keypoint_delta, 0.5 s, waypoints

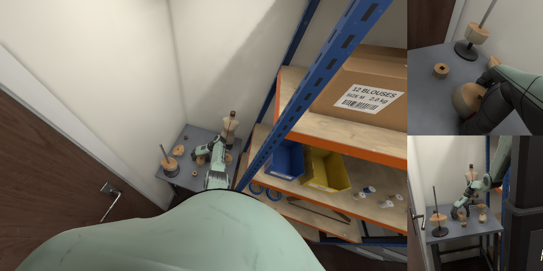R -20 955 493, -1 100 -7, -99 0 16, 93, tips 19 0 149, 27 112 150, 5 112 150, -16 113 146. Base. Head 21 52. Camera 975, 0 79 61, 100 0 0

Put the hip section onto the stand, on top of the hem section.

R500500500480499503519499497t500512500i500490500m500488500r500488500 B500500500
